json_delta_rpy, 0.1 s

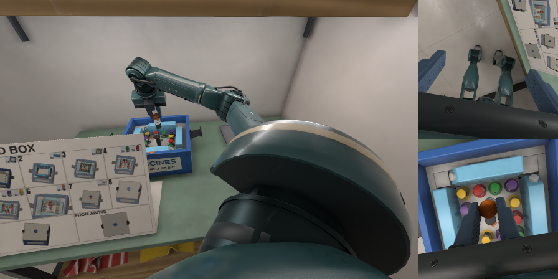R 563 -452 994, 26 -29 -92, -74 -67 1, 23. L 470 103 1190, 0 0 -100, 0 -100 0, 110. Base. Head -59 38. Camera 74 -74 1309, 41 -68 -61, -86 -51 0

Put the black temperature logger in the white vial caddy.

{"right": {"position": {"x": 1.2, "y": 0.8, "z": -14.5}, "grip": 0.12}}
